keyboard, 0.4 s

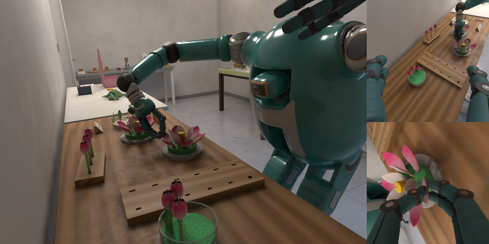R -101 310 839, 53 77 -36, -76 62 21, 0, tips 0 -9 146, 12 7 147, -12 6 147. L 176 -16 392, -76 50 42, 55 13 83, 126, tips 0 75 145, 12 -74 147, -12 -74 147. Base. Camera 1159, -2 31 95, 100 6 0

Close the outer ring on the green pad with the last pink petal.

R> a2 r4 w2 z14 thumb 0 -8 0 index 0 9 0 middle 0 9 0
